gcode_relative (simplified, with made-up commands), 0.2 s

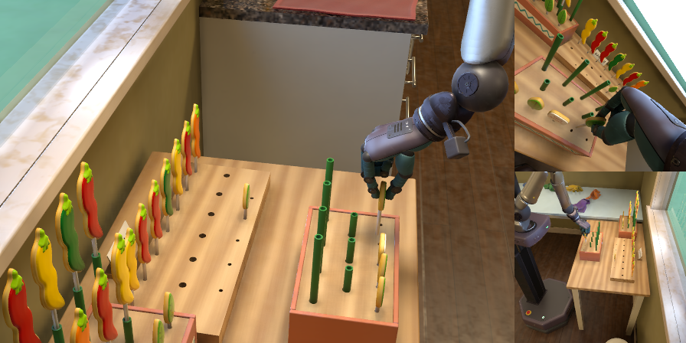R 376 225 196, 2 -12 -99, 98 17 0, 0, tips 15 35 124, 16 55 126, 6 44 68, -9 41 60, -21 40 55. Base. Camera 250 1181 863, 28 -78 -56, -94 -34 2

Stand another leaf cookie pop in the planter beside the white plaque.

G91 G1 X-2.6 Y-1.3 Z-4.1 A0.0 B0.0 C0.0 S0.2
